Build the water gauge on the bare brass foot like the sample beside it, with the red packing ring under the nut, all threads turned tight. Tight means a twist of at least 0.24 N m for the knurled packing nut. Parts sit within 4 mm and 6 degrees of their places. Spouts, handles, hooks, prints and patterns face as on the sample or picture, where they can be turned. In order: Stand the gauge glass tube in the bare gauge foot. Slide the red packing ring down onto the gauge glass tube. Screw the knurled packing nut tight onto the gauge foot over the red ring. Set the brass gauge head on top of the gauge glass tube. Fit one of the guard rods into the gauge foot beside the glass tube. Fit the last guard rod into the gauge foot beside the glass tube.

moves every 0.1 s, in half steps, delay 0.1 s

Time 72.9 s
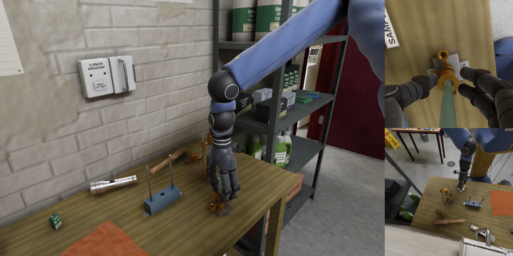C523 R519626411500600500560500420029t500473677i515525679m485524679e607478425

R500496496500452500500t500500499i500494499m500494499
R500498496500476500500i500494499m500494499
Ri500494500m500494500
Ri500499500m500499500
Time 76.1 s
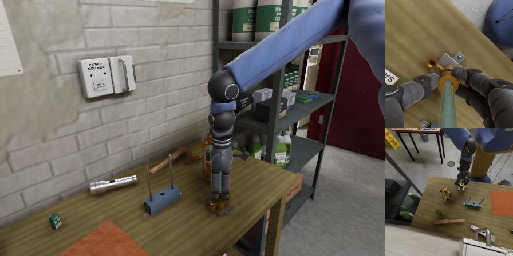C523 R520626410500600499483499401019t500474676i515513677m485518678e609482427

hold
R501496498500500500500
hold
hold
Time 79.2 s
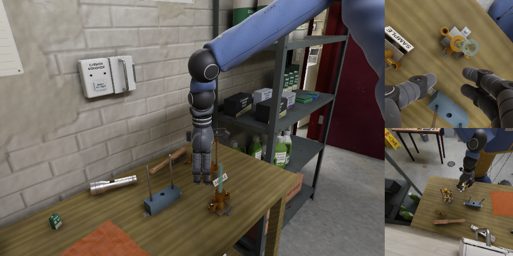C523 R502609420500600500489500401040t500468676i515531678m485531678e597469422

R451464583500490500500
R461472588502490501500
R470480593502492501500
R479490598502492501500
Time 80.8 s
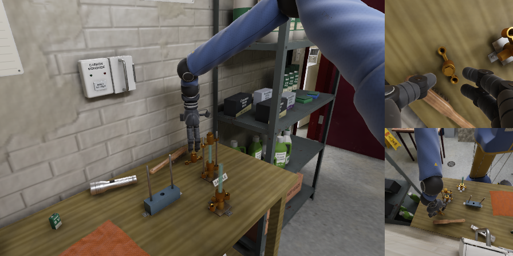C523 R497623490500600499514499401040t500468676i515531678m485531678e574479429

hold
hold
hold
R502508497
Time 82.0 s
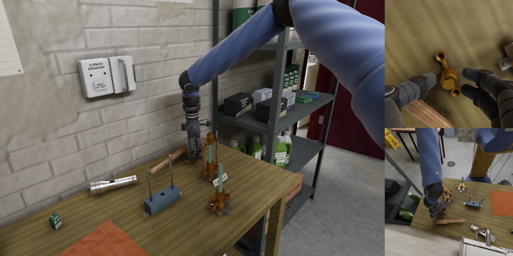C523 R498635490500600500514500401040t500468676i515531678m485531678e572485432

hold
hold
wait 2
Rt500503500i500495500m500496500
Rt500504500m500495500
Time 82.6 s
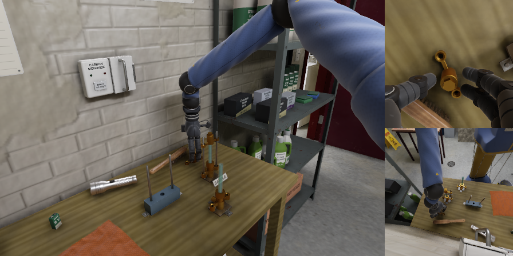C523 R498635490500600500514500401040t500468676i515531678m485531678e572486432

Ri500495500m500495500
Rt500504500i500495500m500495500
Rt500504500i500495500m500495500
Rt500504500i500495500m500495500
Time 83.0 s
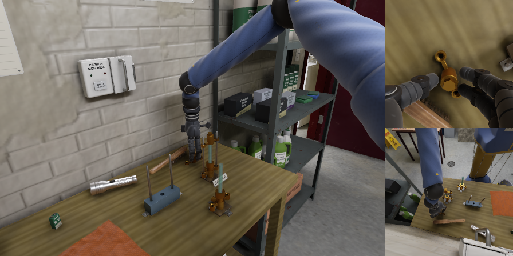C523 R497635490500600500514500401029t500473676i515525678m485525678e572486432

Rt500504500i500495500m500495500
Rt500504501i500495500m500495500
Rt500504500i500495500m500495500
Rt500499500i500499500m500495500
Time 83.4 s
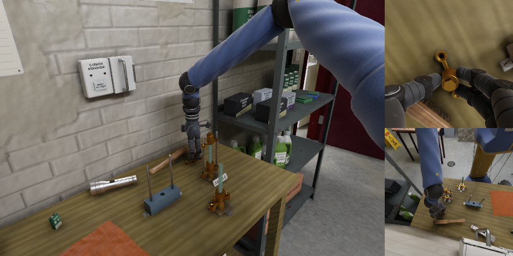C523 R497635490500600500514500401020t500477677i515520679m485519678e572486432

Rt500501500i500498500m500499500
Rt500509497i500493497m500495498
Rt500518494i500487495m500490496
hold
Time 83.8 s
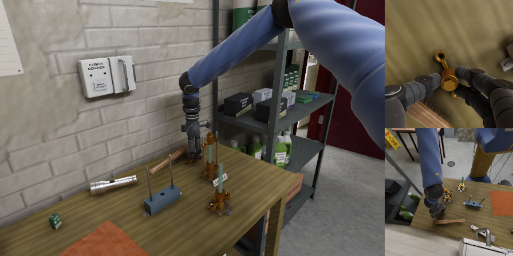C523 R498635490500600500514500401018t500478677i515518678m485517678e572486432

R502494497m500489496
R499482493
R495466488i500487495
R488446473500498500500t500517493i500486495m500488495
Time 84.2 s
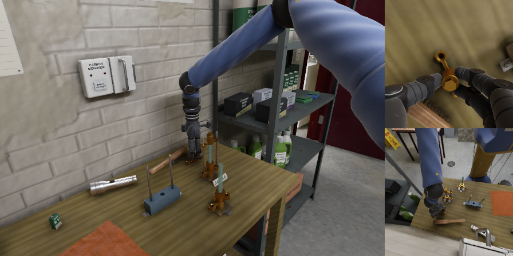C523 R497633489500600500514500401016t500479676i515518678m485517678e573484431

R480434454t500519492i500484494m500486494
R474426437500496500500t500521491i500482493m500485494
R471424429498496499500
R473424425498496499500
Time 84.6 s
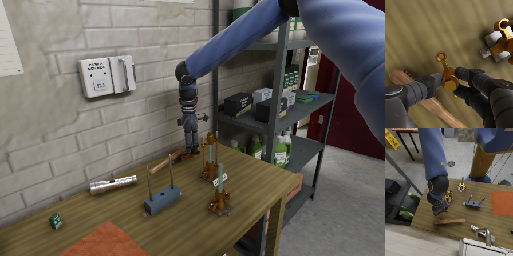C523 R493620479500600500517500401015t500480676i515518678m485517678e575474427

R475424422498494499500
R479424419
R484426419497496501500e514468480
R492426417497496501500e520470481
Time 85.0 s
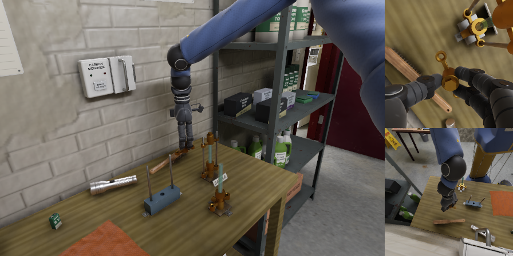C523 R487604463500600500520500402015t500480676i515518678m485517678e579464421

R500428415497494498500e523468479
R514432414e531468478
R527436412498496499500
R542446413497496501500
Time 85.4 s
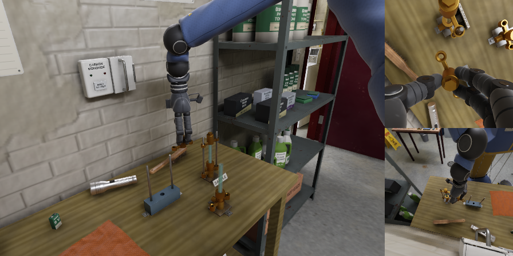C523 R490588442500600499523499403015t500480676i515518678m485517678e588456415

R556458417497494498500
R569470419497494498500
R574480422497496498500
R580494423497496498500
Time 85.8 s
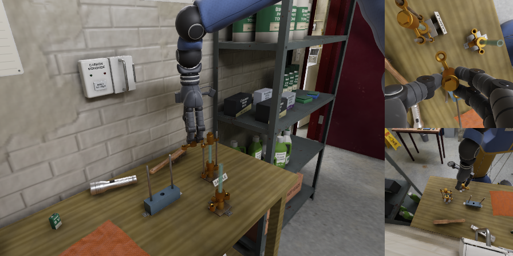C523 R501582428500600499527499404015t500480676i515518678m485517678e605454411

R577504429497496498500
R565514438497496498500
R550520452
R531524469499498497500
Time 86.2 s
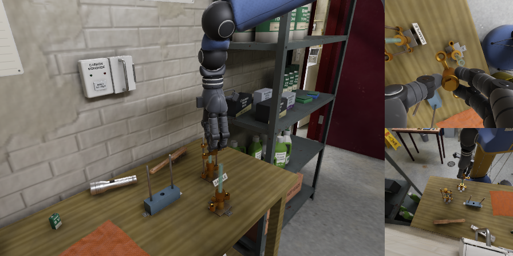C523 R516584414500600497530497405015t500480676i515518678m485517678e619459410

R517522482
R505512491
hold
hold
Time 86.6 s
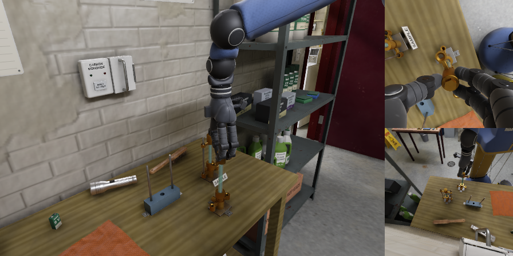C523 R519589411501600497530497405015t500480676i515518678m485517678e620460411

hold
hold
hold
R499500497502500501500
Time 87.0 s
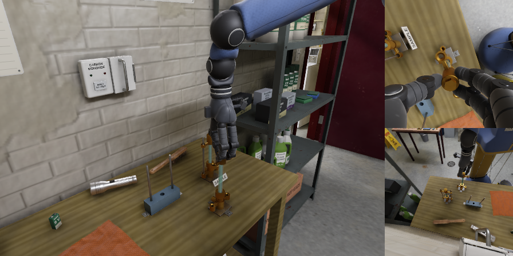C523 R519589411501600497530497405015t500480676i515518678m485517678e620460411

R499504497506502501500
R499506497
R499506497
R501506498
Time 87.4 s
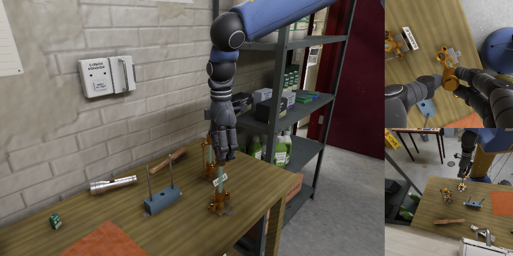C523 R519591411501600500529499404015t500480676i515518678m485517678e619461412

R501506498
R499508497
R499510497
R499510497
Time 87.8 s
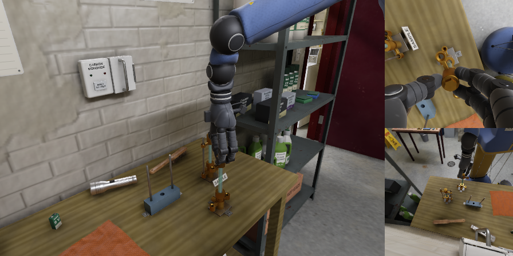C523 R519592411501600500529500404015t500480676i515518678m485517678e618461413

R501512498
R502514497
R502516497
R499518497
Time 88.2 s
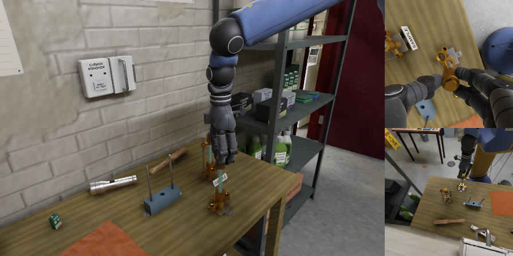C523 R519594411501600500529500404015t500480676i515518678m485517677e618462413

R499518497
hold
R502508497
hold
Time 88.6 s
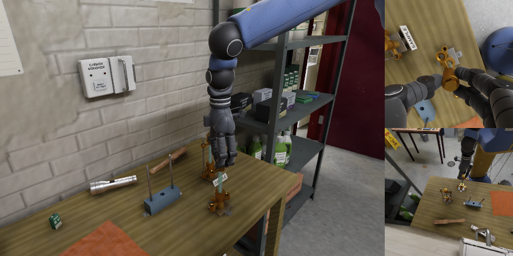C523 R518596411501600500529499404015t500480676i515518678m485517677e617463414

hold
R502502497t500515494i500487495m500489496
R502498497t500505499i500495499m500496499
Rt500499500i500501500m500501500
Rt500498500i500502500m500502500
R500498496t500497500i500503500m500503500
Rt500496500i500504500m500504500
Rt500492500i500508500m500509500
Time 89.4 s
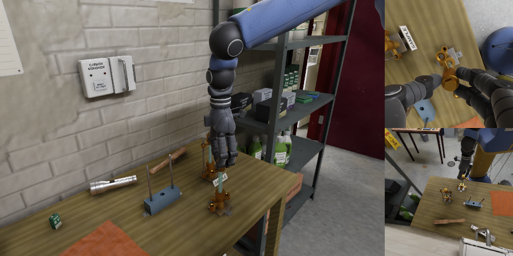C523 R519596411501600500529499404021t500477677i515521678m485519678e617463414

Rt500495500
Ri500504500
Rt500502500i500498500m500499500
R501490498t500505500i500494500m500496500
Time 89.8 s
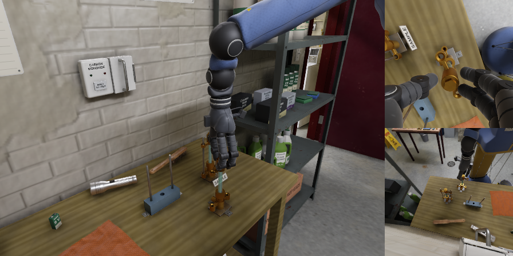C523 R519596411501600500529499404034t500471677i515528678m485527678e617463414

R501480498500498500500
R499474497500496500500t500505500i500494500m500496500
R500472496498494499500t500505500i500495500m500496500
R498470495498494499500m500496500
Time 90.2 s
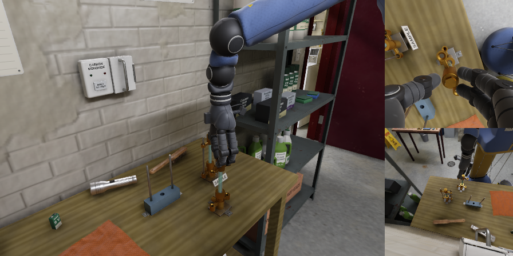C523 R519592411501600499531499405023t500477677i515521678m485523678e618461412

R496470495500494500500t500503499i500497499m500498500
R482468499499492497500t500501500i500499500m500500501
R468466505499490497500m500499500
R442468513498486496500
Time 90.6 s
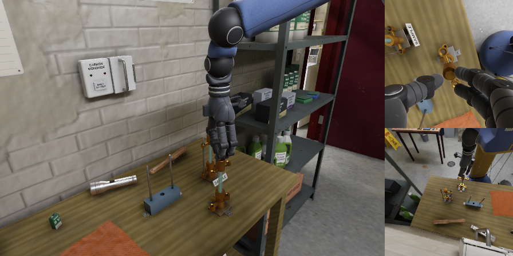C523 R515585412502600498538498407017t500480676i515518678m485520678e614456410

R423474523498482496500m500498500
R411484528498480496500
R407494530498480496500
R407506530498480499500
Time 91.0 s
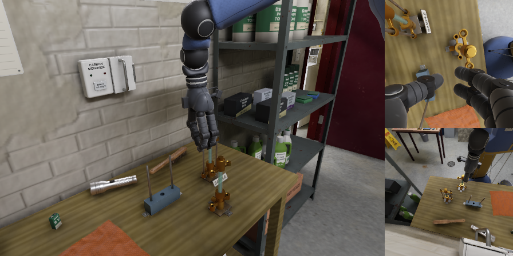C523 R499581417506600497549494413016t500480676i515518678m485519678e591448409

R408518528498480499500
R419530525498480499500e401524520
R433538522499482497500e425554540
R458546513500486500500e455568548
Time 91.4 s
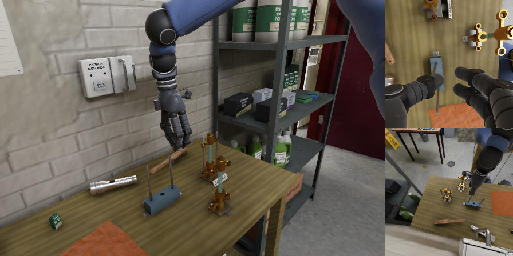C523 R480587423509599496561491421016t500480676i515518678m485519678e569452412

R481550505500488500500e471558539
R494542499500490500500e482548531
R498532496500492500500e491548532
R500518496e500538525
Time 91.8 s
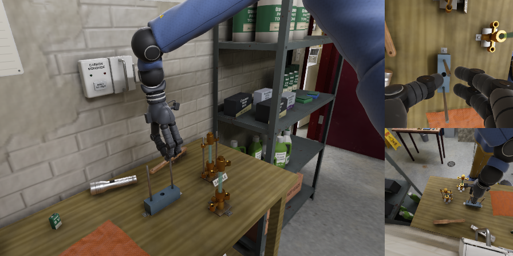C523 R475597425511599496567490427016t500480676i515518678m485519678e565463419

R502506497502498501500e499520513
hold
hold
hold
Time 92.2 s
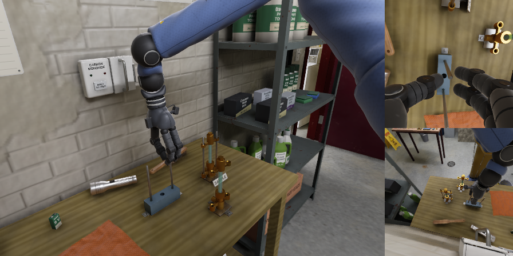C523 R475599425511599497569490428016t500480676i515518678m485519678e566465420

hold
R501498498t500505500i500494500m500495500
hold
Rt500505500i500494500m500495500
Rt500505500i500494500m500495500
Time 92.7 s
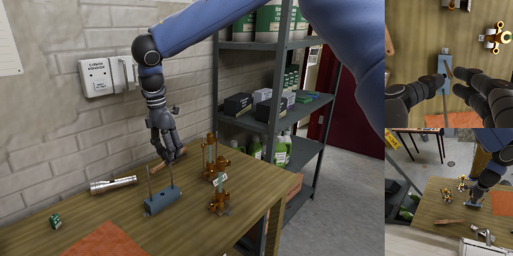C523 R475599425511599497568490428008t500484677i515514678m485515678e566465421

Rt500505500i500494500m500495500
Rt500505500m500495500
R501492498t500501499i500498499m500499499
R501478498t500506497i500494497m500496498
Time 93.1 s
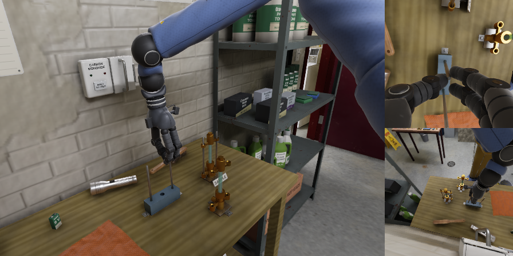C523 R475599425511599497568490428000t500488677i515510679m485509678e566464420

R500460496t500511495i500490495m500493497
R500444496t500514494i500488495m500491496
R500438496i500488495
R502446497i500486494m500494497
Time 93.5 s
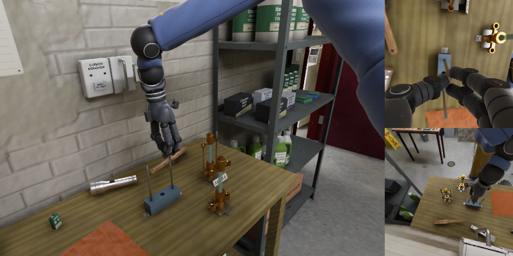C523 R475590425510599497568491428000t500490676i515510678m485504675e568459417

R501462498m500495498
hold
R499494497
hold
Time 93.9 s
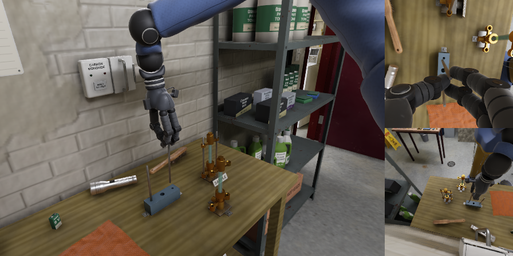C523 R476584425510599497569490428000t500491676i515510679m485503675e569457416

hold
hold
hold
hold
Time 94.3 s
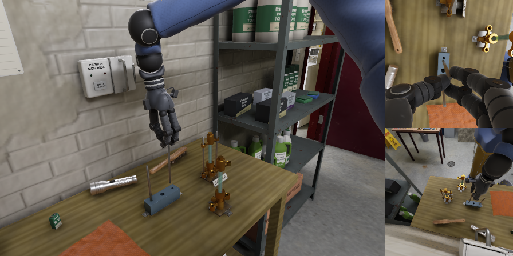C523 R475584425510599497568490428000t500491676i515510679m485503675e569457416

R502496497
hold
hold
R509484492500506500500
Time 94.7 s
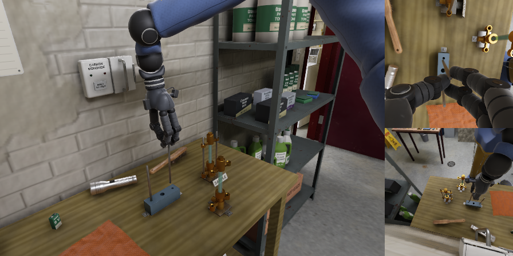C523 R476584425510599497568490428000t500491676i515510679m485503675e569457416

R517472487500514500500
R530456480501522498500
R537446475499528497500e544498500
R541436473499534497500
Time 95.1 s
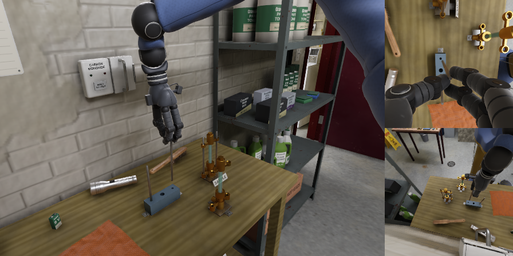C523 R480578422511599496559490420000t500491676i515510679m485503675e577456415

R543436474501536498500e551478483
R545434470499536497500e550462469
R547434469499534497500e553468470
R550440469499534497500e554466466
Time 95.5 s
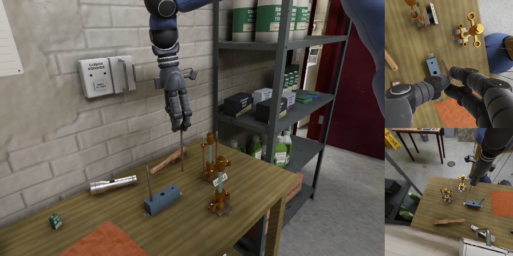C523 R491563416509599493534490406000t500491676i515510679m485503675e590450410

R553444468499536497500e558470466
R557452464499536497500e562480471
R560462463499534497500i500485493e563480469
R557480464499530497500e560492479
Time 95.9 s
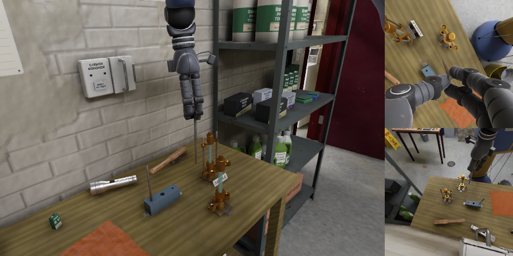C523 R501554410508599490511489401000t500491676i515510679m485503675e605444402

R548498468499526497500e551514499
R531512478498520499500e533524512
R513516489498512499500e515520513
R503510495498506499500
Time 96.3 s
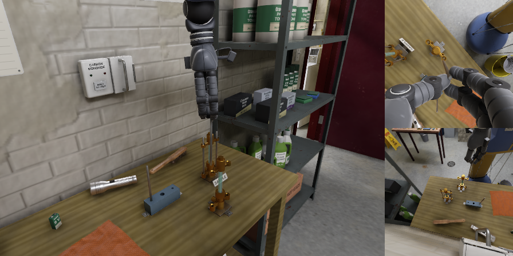C523 R510554405506599488493489401000t500491676i515509678m485503675e613447403

R500502496
hold
hold
hold
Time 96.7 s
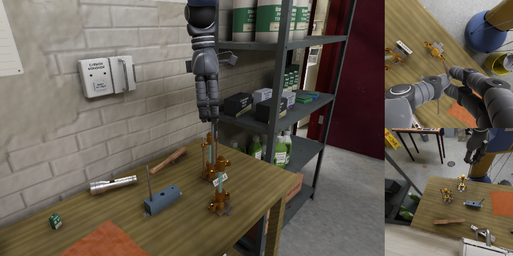C523 R510556404507599488491488401000t500491676i515509678m485503675e613447403

R502500497
R503504495
R503504495
R503504495
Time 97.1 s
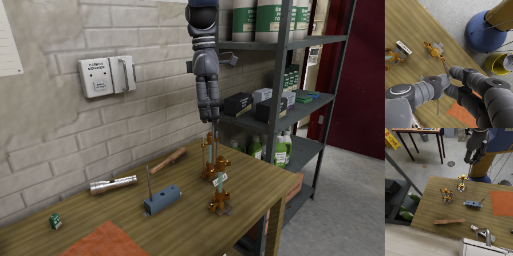C523 R510557404507599488491488401000t500491676i515509678m485503675e613448403

R500506496
R500506496
R500506496
R502506497
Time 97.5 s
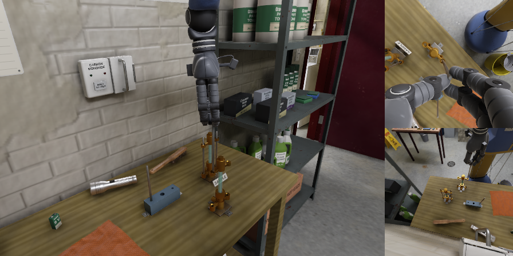C523 R510558404507599488492488401000t500491676i515509678m485503675e613449404

R502506497
R502506497
hold
hold
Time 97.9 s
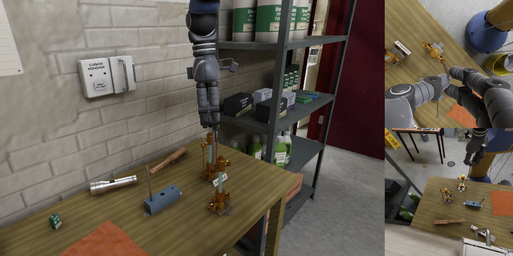C523 R510560404507599488492488401000t500491676i515509678m485503675e613450405

hold
R499512497
R499530497
R501548498
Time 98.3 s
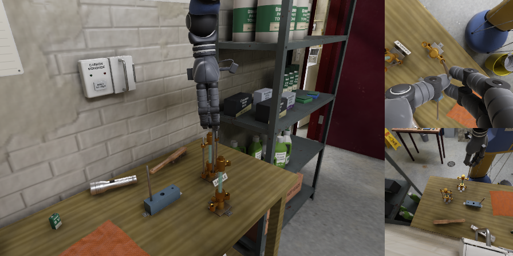C523 R510562404507599488492488401000t500491676i515509678m485503675e612451406

R500560500
R498566499499500497500
R499566497
R499566497t500510496i500484493
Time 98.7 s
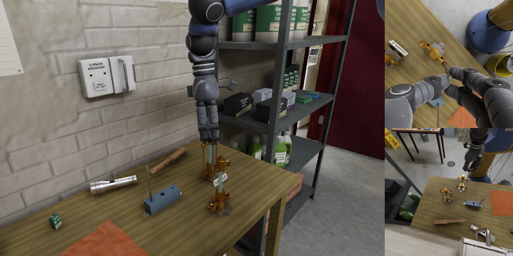C523 R510576404508599487491488401000t500491676i515509678m485503675e607456412

R501562498
R501548498
R502532497
R500514496
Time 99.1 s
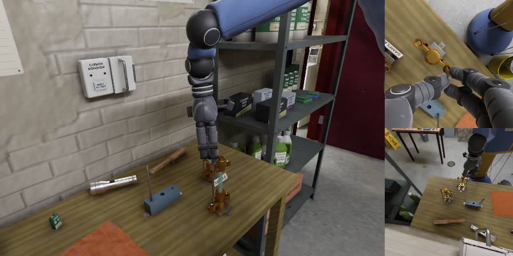C523 R510589405508599487491488401000t500490676i515509678m485503675e605461416

hold
hold
hold
hold
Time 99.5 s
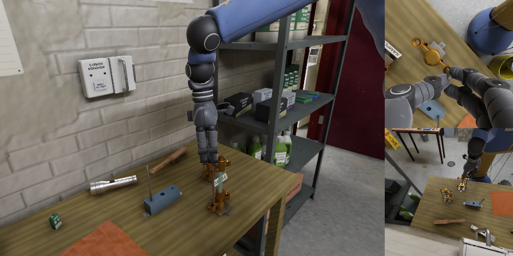C523 R510590404508599487491488401000t500490676i515509678m485503675e605462416

R502500497
R502502497501500503500
R502502497502500504500
R502504497
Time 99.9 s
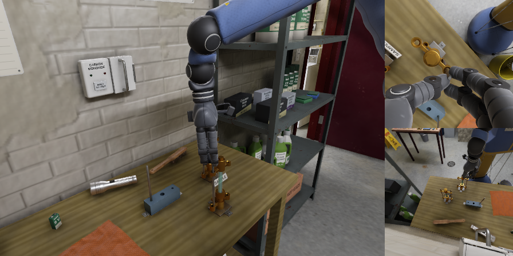C523 R510591405507599488491488401000t500490676i515509678m485503675e606463417

R500506496
R499508497
R499508497
R502508497
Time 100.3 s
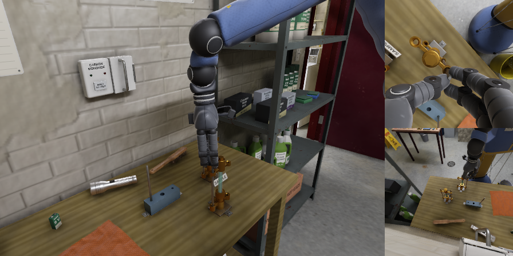C523 R510593404506599488492489401000t500490676i515509678m485503675e605464418

R502508497
R499506497
R499502497
hold
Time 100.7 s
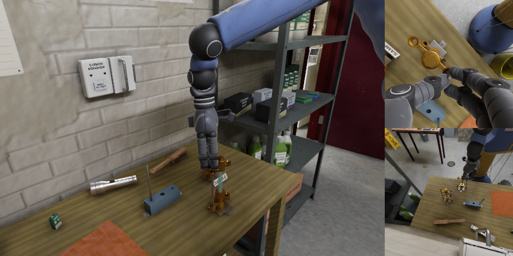C523 R510595404506599488491489401000t500490676i515509678m485503675e605464418

hold
Rt500505498i500492497m500498499
Rt500501500i500499500m500499500
Rt500498500i500501500m500502500
Rt500497500i500503500m500503500
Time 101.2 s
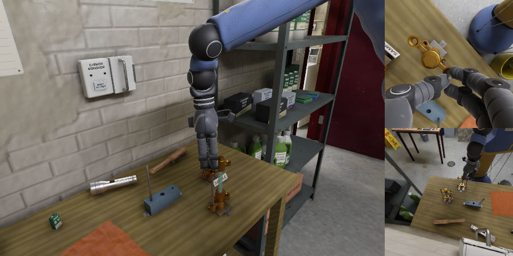C523 R510595404506599488491489401000t500490676i515510679m485503676e605464418

Rt500496500i500503500m500504500
Rt500491500i500508499m500510501
Rt500492500m500511502
Rt500495500m500510502
